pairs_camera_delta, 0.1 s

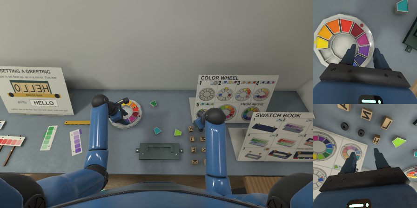R 236 97 821, 2 20 98, -87 49 -9, 53. L -177 85 882, 36 42 83, 25 82 -52, 53. Base. Head 0 57. Camera 848, 0 -54 -84

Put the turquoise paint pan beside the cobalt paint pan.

R: position x=+0 y=+0 z=+0 | L: position x=+24 y=-5 z=-19 rotation rx=+2.5 ry=-5.5 rz=-1.2 | base forward=+0 left=+0 turn_left=+0.0 | head pan=+0.1 tilt=+0.0
